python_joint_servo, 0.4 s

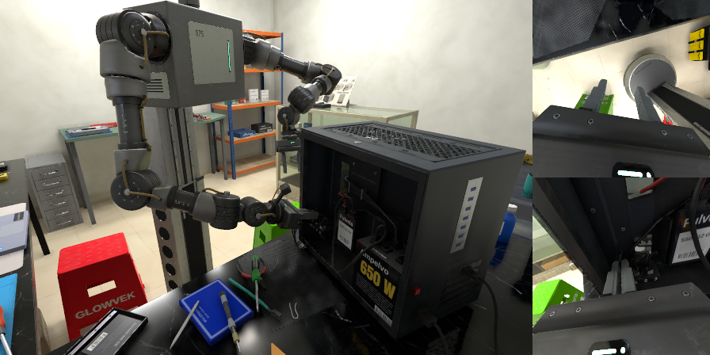R joints 3 15 -29 86 -24 -2 10, 491 -30 906, 60 75 -27, 78 -63 0, 4. L joints 69 37 -112 133 -62 -45 127, 325 193 959, 16 -18 -97, -75 -66 -1, 50. Torso joints 927. Base. Camera 729 -763 1321, -45 82 -36, 88 47 -2
right.servo_j([0.049, 0.260, -0.513, 1.504, -0.423, -0.034, 0.172])
right.gripper.move(0.004)
left.servo_j([1.203, 0.653, -1.947, 2.327, -1.088, -0.786, 2.217])
left.gripper.move(0.050)
torso.move(0.927)
base.move(0.000, 0.000, 0.000)

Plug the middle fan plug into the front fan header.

right.servo_j([0.056, 0.254, -0.518, 1.464, -0.419, -0.011, 0.158])
right.gripper.move(0.000)
left.servo_j([1.204, 0.655, -1.944, 2.321, -1.085, -0.779, 2.209])
